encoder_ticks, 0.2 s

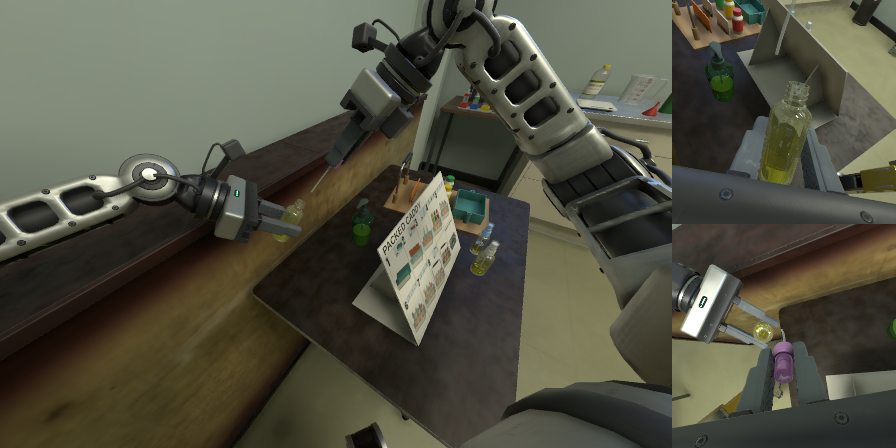R joints 77 49 -43 112 -84 92 -154, 441 -143 371, 28 51 -81, 61 -75 -25, 19. L joints 82 33 -85 97 -61 45 -45, 442 -52 253, -5 -83 -56, -100 6 0, 32. Torso joints 396. Base. Head -19 41. Camera 120 -28 527, 71 -25 -66, -33 -95 0
2920,2608,1556,3319,1089,3090,293,19,2978,2428,1083,3156,1353,2562,1540,32,396,0,0,2048,1831,2518

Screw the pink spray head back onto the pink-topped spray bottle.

2982,2563,1557,3357,1103,3132,265,0,2965,2462,1132,3168,1408,2623,1458,0,396,0,0,2048,1832,2518
